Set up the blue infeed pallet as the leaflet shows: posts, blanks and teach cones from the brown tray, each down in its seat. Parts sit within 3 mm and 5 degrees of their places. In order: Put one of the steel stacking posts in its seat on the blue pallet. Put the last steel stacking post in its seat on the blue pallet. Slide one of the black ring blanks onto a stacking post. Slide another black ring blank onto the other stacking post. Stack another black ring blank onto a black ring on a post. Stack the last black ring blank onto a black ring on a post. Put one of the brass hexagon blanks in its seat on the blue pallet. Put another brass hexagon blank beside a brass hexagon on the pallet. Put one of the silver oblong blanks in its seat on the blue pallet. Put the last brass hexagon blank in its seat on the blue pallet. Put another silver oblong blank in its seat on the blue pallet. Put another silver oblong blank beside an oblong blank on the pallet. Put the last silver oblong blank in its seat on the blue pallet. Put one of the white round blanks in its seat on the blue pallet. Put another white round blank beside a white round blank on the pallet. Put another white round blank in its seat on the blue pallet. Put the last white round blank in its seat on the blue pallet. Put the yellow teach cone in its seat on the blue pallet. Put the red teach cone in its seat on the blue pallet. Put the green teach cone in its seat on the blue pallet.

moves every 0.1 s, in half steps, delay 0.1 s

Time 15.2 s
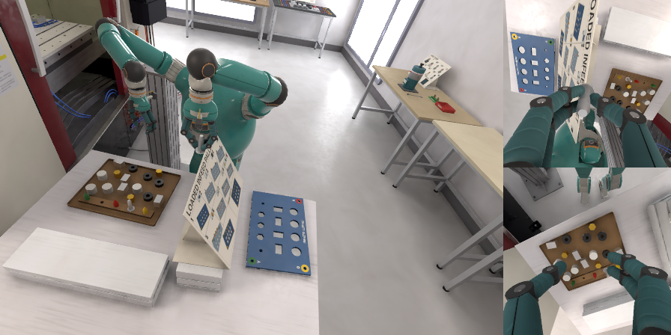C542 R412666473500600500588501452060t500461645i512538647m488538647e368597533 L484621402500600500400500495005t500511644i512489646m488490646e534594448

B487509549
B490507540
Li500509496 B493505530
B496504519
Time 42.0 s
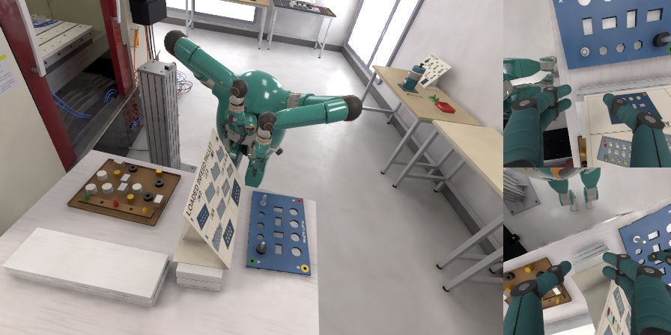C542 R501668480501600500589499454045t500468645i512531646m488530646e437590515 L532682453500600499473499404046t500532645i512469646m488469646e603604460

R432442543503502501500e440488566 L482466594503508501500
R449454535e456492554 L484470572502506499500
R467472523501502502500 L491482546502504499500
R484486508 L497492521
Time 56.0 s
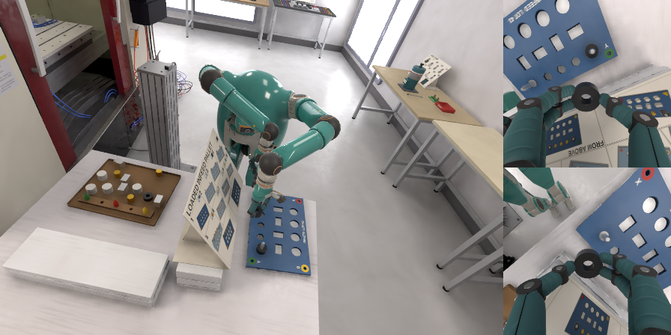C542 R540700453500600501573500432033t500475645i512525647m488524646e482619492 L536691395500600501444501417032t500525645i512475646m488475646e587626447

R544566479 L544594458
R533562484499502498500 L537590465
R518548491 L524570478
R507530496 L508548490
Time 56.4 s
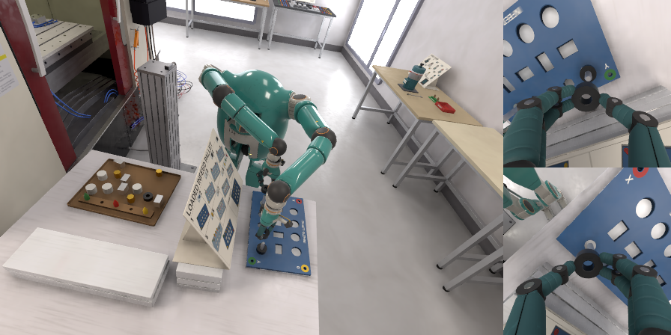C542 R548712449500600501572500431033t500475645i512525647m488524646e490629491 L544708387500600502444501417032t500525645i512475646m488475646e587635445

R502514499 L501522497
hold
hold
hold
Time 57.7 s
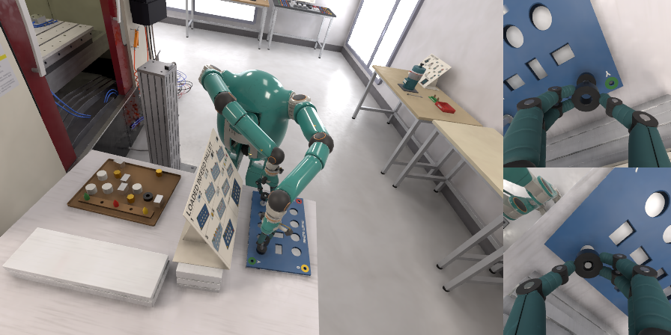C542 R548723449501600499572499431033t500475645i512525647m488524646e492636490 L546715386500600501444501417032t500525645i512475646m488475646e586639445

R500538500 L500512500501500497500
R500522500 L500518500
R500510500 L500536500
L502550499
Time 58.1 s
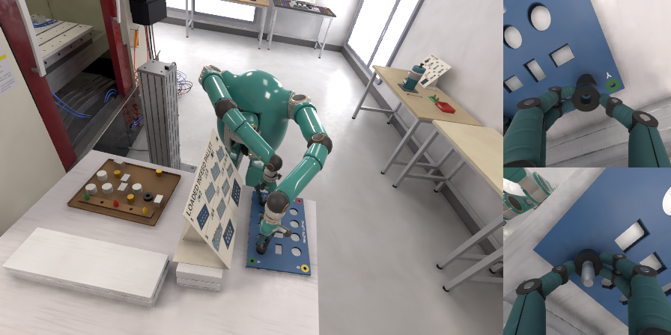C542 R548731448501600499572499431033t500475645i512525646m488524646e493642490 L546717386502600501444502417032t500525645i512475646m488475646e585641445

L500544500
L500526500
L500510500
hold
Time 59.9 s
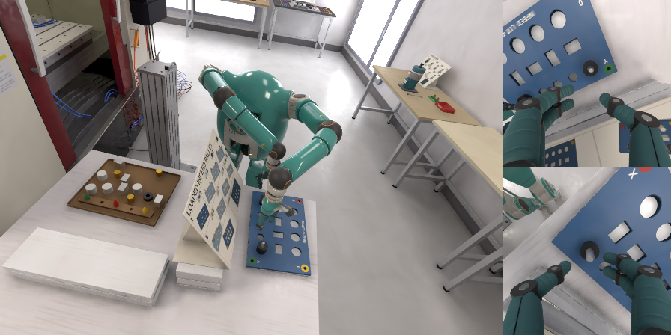C542 R548714450500600499572499430046t500468645i512531647m488531646e491630491 L542693392500600499445499417035t500526645i512474646m488474646e590627448

R480456543 L475402542t500493498i500505499m500505499
R477464550503502501500 L475402542t500505501i500497501m500497501
R476474555 L475404542m500497501
R474476559501502502500e471448514 L476400541t500506502
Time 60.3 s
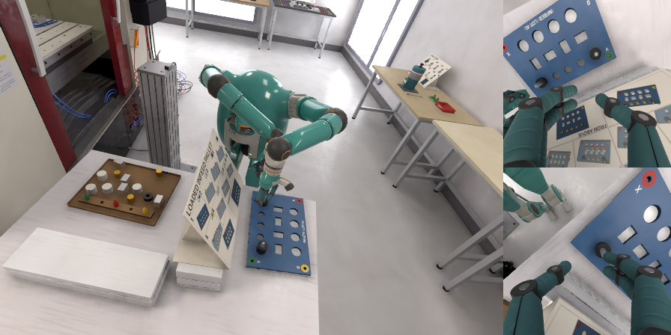C542 R543704461500600500571500429046t500468645i512531647m488531646e481616492 L536669403499600499445499417030t500524644i512476646m488476646e592613452

R474476559500502500500e473446517 L476402541
R473478558 L475402542
R473478558503502501500 L475402542e476450522
R474476557 L475400542
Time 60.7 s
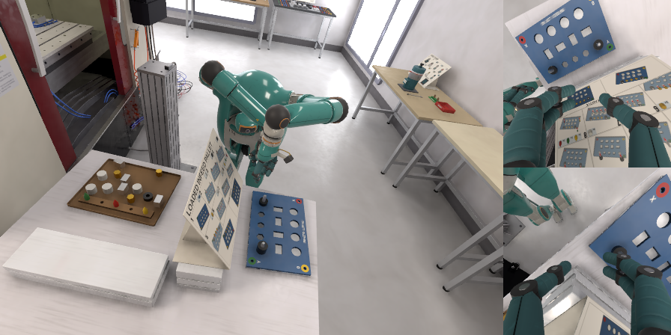C542 R538700472500600499570499429046t500468645i512531647m488531646e477607495 L531651411499600500445499417034t500527646i512475646m488475647e590607455

R476476555500502500500 L475402542
R479482549500502500500 L476408541501500497500
R482484540 L477412538
R489490528503502501500 L482432528
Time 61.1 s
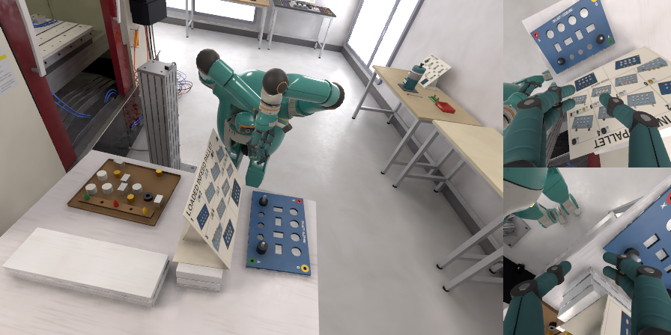C542 R533695484500600499569499428046t500468645i512531647m488531646e471599500 L526629420500600499445500417035t500527646i512475646m488475647e584597460

R494494516 L488456519
R497498507 L495480508
R499498503500500500500
R500500500
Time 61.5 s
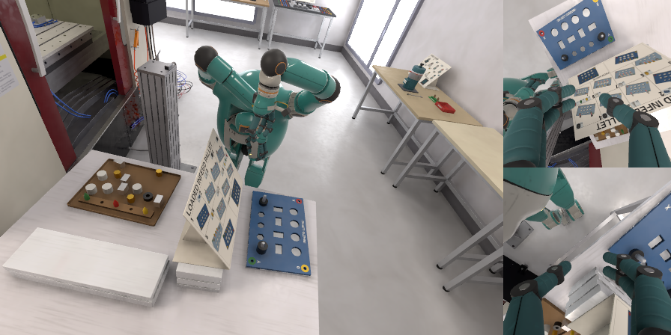C542 R532694487500600500569500427046t500468645i512531647m488531646e469597501 L524621423500600500445500417035t500527646i512475646m488475647e579593463

hold
hold
B504497494
B510491484
B516485472
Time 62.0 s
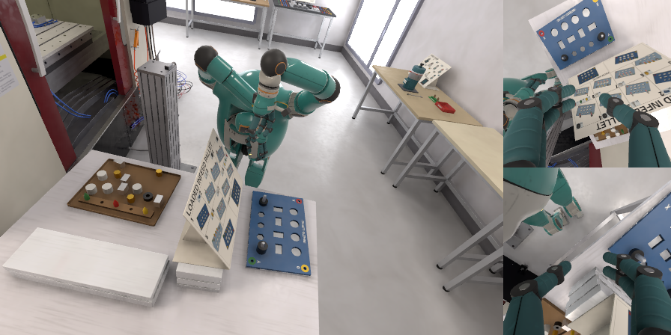C542 R531694486500600500568500426046t500468645i512531647m488531646e466596501 L522621423500600499444499417035t500527646i512475646m488475647e575593461

B523479461
B529474451
B533469443
B536466438
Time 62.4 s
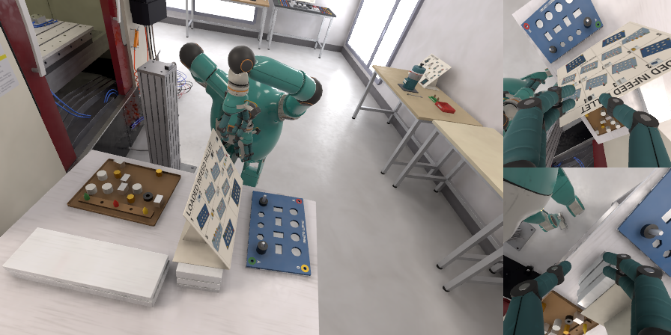C542 R509694480500600500558500419046t500468645i512531647m488531646e445597504 L492621418500600500434500425035t500527646i512475646m488475647e547593448

B538464434
B539462431
B539461430
B538462432
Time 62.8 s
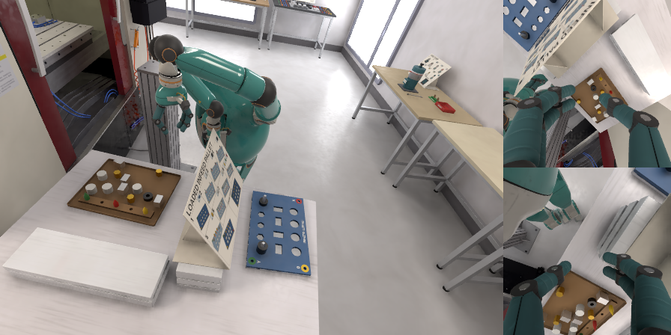C542 R477694476500600500543500410046t500468645i512531647m488531646e422597509 L450621418500600500422500438035t500527646i512475646m488475647e514593439

B537465436
B533469442
B529473450
B524478458
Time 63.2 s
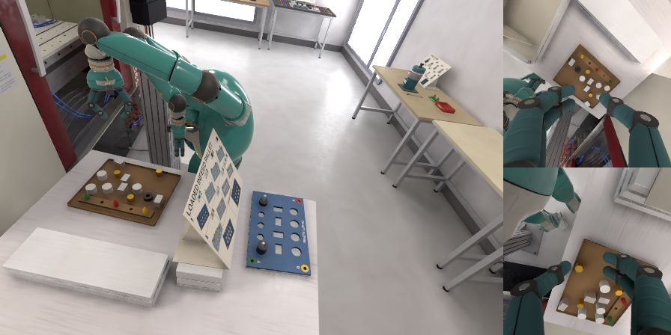C542 R442694479500600500525500403046t500468645i512531647m488531646e395597522 L404621427501600500411500454035t500527646i512475646m488475647e472593435

B518484468
B511490480
B505495492
hold
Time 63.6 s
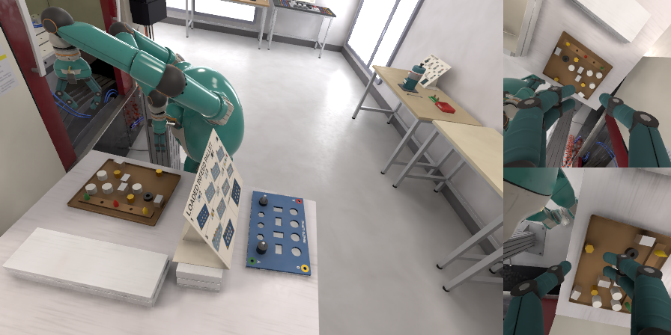C542 R424694483500600500515500401046t500468645i512531647m488531646e382597530 L381621435501600499407500463035t500527646i512475646m488475647e450593436

hold
hold
hold
hold
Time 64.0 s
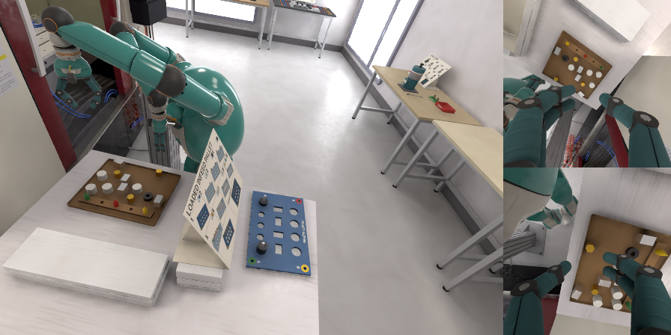C542 R425694483500600500515500401046t500468645i512531647m488531646e382597531 L382621435500600500407500464035t500527646i512475646m488475647e449593436

hold
hold
R498506485
R493512467
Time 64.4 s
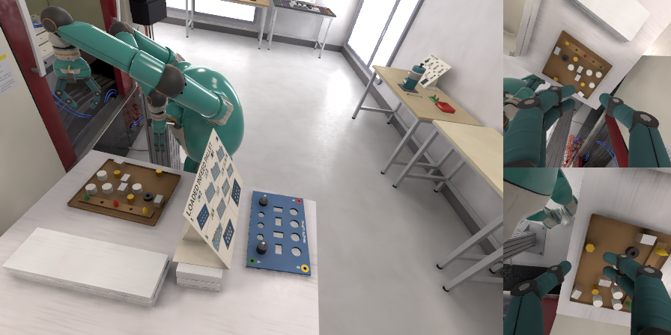C542 R425694483500600500515500401046t500468645i512531647m488531646e382597531 L381621435500600500407500464035t500527646i512475646m488475647e449593436

R489522441500502500500
R483530416
R480536404500504500500
R480538401e527564452
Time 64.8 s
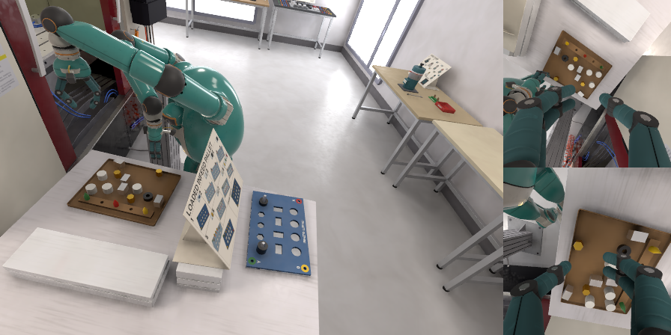C542 R422698471500600500514500401046t500468645i512531647m488531646e383605524 L381621435500600499407500464035t500527646i512475646m488475647e449593436

R480540401498502501500
R483544406498502501500
R487562423
R489576445498502501500
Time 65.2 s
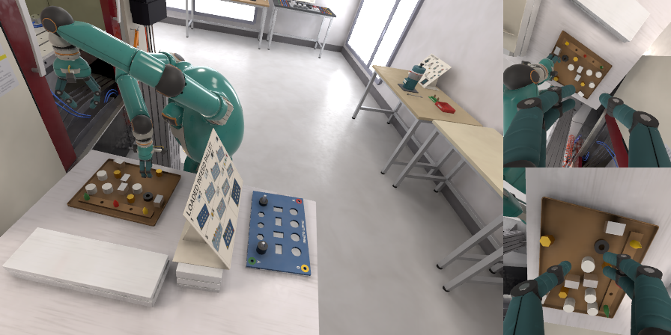C542 R418707450500600501511501401046t500468645i512531647m488531646e389621513 L381621435500600499407500464035t500527646i512475646m488475647e449593436

R492566469
R498546489e514528491
R499522498e503506498
Re498500501
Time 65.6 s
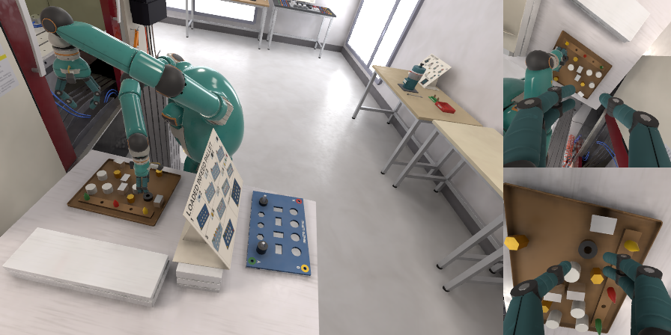C542 R416721443500600501510501401046t500468645i512531647m488531646e394634508 L381621435500600499407500464035t500527646i512475646m488475647e449593436

R500500500
hold
hold
R502514499499500498500
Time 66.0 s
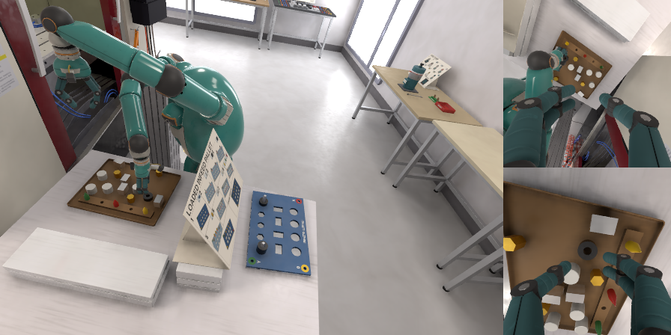C542 R416721443500600500510500401046t500468645i512531647m488531646e394635508 L381621435500600500407500464035t500527646i512475646m488475647e449593436

R502530499
R502548499
R502558499t500504500i500496500m500497500
R500554500t500505500i500495500m500491500
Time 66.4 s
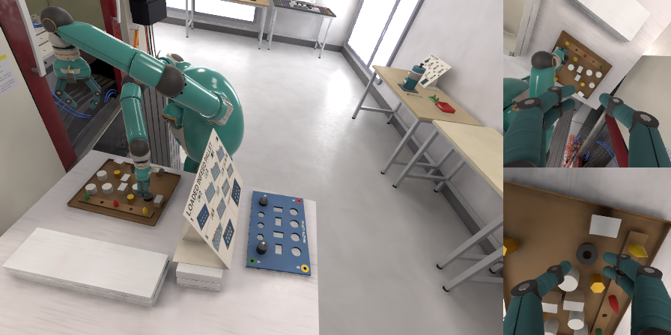C542 R416727442500600500510500401046t500468645i512531647m488531646e394639508 L381621435500600500407500464035t500527646i512475646m488475647e449593436

R500540500t500505500i500495500m500496500
R500518500t500505500i500495500m500496500
R500506500t500500501i500495500m500501500
Rt500503499i500498499m500497499
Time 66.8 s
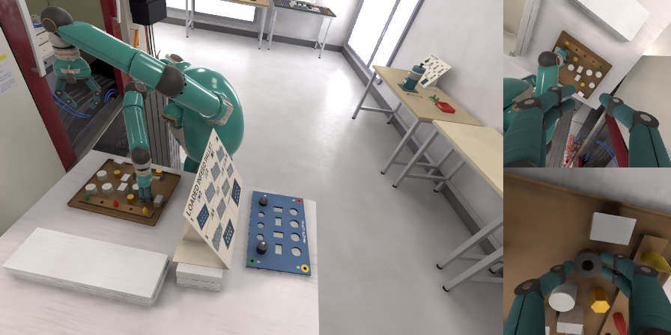C542 R416736442500600500510500401036t500473645i512526647m488526646e395646507 L381621435500600500407500464035t500527646i512475646m488475647e449593436

Rt500510497i500493498m500492498
Rt500513496i500492498m500491498
Ri500492498
Rt500513496i500491497m500491498
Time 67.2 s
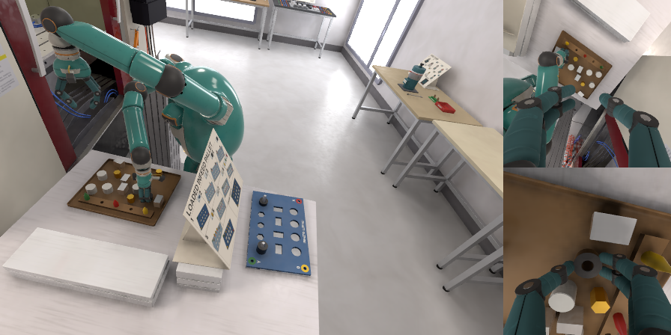C542 R416736442500600500510500401034t500474645i512525646m488524646e395646507 L381621435500600500407500464035t500527646i512475646m488475647e449593436

Ri500490498
R500498500t500513496 L500502500
R500494500m500490498e503490501 L499514506500498500500
R500486500t500514496i500489497e503484501 L497532514500494500500
R500474500 L496558524500488500500
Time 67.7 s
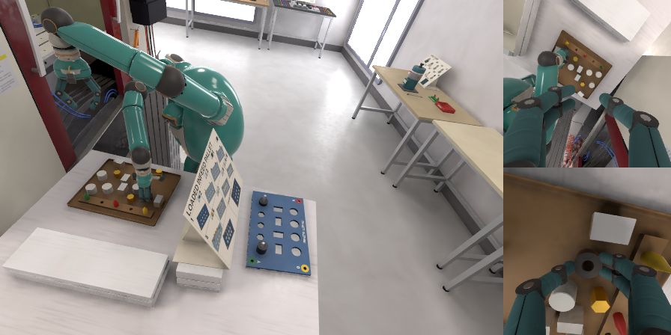C542 R416735442500600500510500401033t500474645i512525646m488524646e396645507 L381622436500600499407500463035t500527646i512475646m488475647e449593436

R500462500 L494580532500484500500
R500450500t500515495m500489497 L491594539502480499500
R500440500i500488497 L490598540502480499500
R499434503m500488497 L491598539501480502500
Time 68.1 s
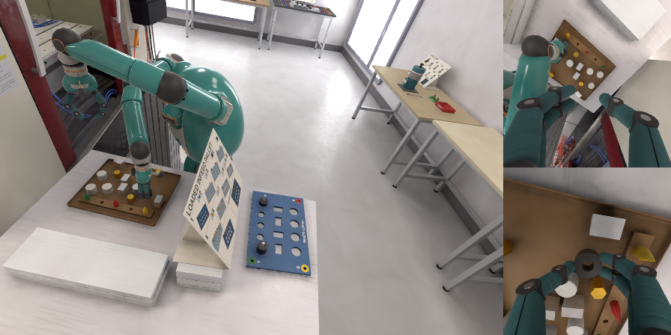C542 R416728442500600500510500401033t500475645i512525646m488524646e394639508 L380638442500600499412500453035t500527646i512475646m488475647e451597432

R503434508e494448509 L492596540501480502500
R505442518t500516495e490444514 L492596540502480499500
R506452532i500487496 L492598540502480499500
R508466547m500487496 L491600539500480500500e474524500
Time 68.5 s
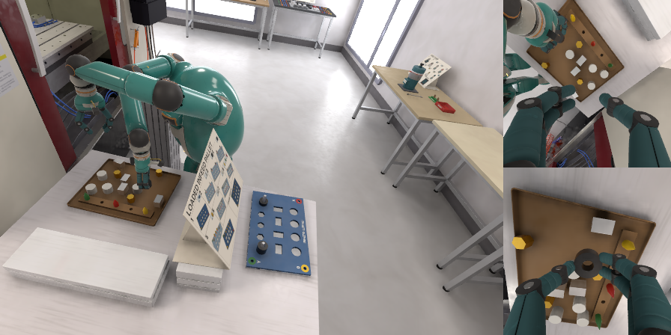C542 R417714444500600500510500401033t500475645i512525647m488524646e392628510 L378659451500600500420500440035t500527646i512475646m488475647e448602429

R511480559 L490598540501480502500e472522504
R512490568 L491598539501480502500e467524507
R511496566 L493598538500480500500
R513500565 L491598539500482500500
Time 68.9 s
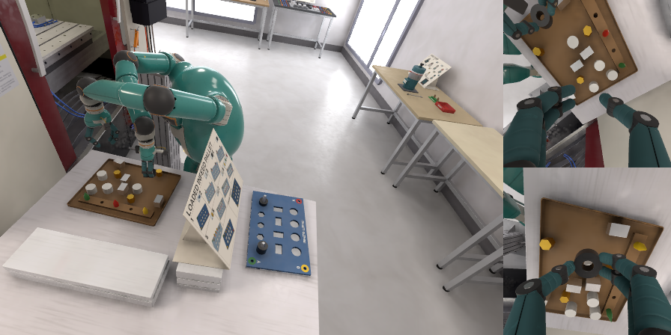C542 R420709458500600499510499401033t500475645i512525646m488524646e385615517 L375684460500600500431500427035t500527646i512475646m488475647e440609431

R514500567e491462523 L491600539503482501500
R512500568e495462522 L493600533503482501500
R513500565 L494600528500484500500
R512500556 L496600519500490500500
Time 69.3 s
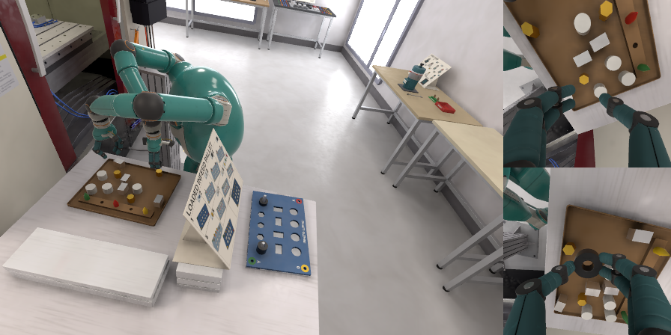C542 R422709470500600499510499401033t500475645i512525646m488524646e384609521 L374703467500600500440501420035t500527646i512475646m488475647e433616433

R508502547 L499596510
R506500532 L499572503501498502500
R505500518 L500546500
R503500508 L500520500
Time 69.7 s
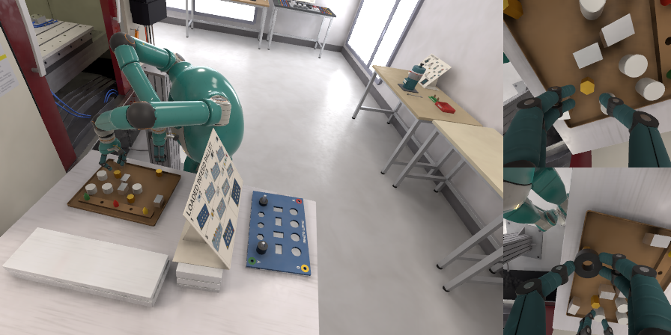C542 R424709481500600499511499401033t500475645i512525646m488524646e383604524 L373723470501600500444501417035t500527646i512475646m488475647e426626435

hold
hold
hold
hold
L500514500498500501500
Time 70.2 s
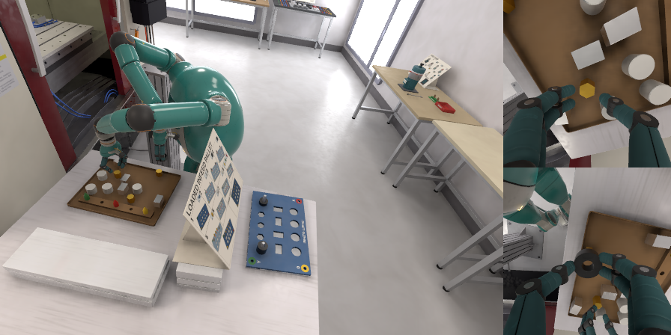C542 R425709482500600500511500401033t500475645i512525646m488524646e383604524 L373725470500600501445500417035t500527646i512475646m488475647e426628435

L498530501t500496500i500504500m500504500
L498536501t500492500i500507500m500507500
L497530499t500495499i500503500m500503500
L500520500t500497500i500502500m500503500
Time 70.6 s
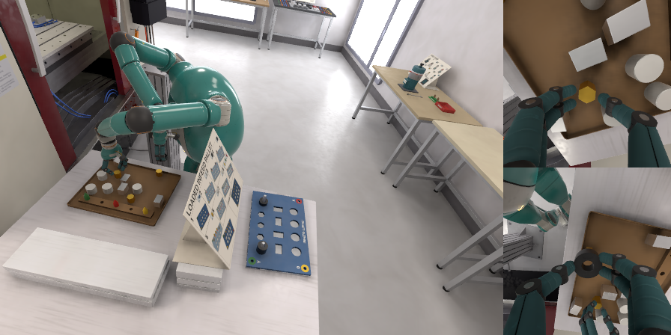C542 R425709482500600500511500401033t500475645i512525646m488524646e383604524 L373730470500600500445500417028t500523646i512478646m488478647e424631436

Lt500495500m500505500
L500500500500502500500t500501500
Lt500498500m500501500
Lt500493497i500506499m500505498
